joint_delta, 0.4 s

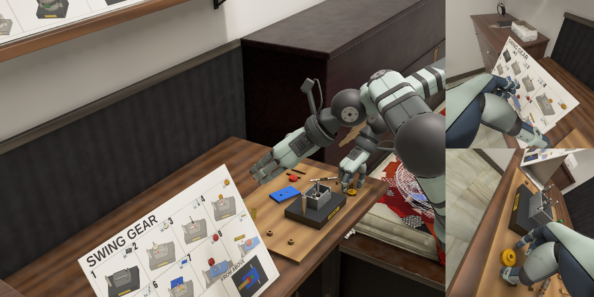R joints 127 64 40 125 31 -6 -91, 415 -197 36, 1 0 -100, 51 86 1, 25, tips 13 14 104, 13 65 105, 5 37 62, -8 34 55. L joints 170 40 55 127 81 -10 77, 454 234 342, 65 -37 -66, -30 -93 23, 81, tips 13 10 103, 18 -89 104, 3 -89 105, -11 -90 102. Torso joints 646. Base. Camera 17 1098 882, 48 -74 -47, -86 -51 -7

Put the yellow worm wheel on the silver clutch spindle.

R483498494497485512489499t500501500i500499500m500500500r500500499 B500500500
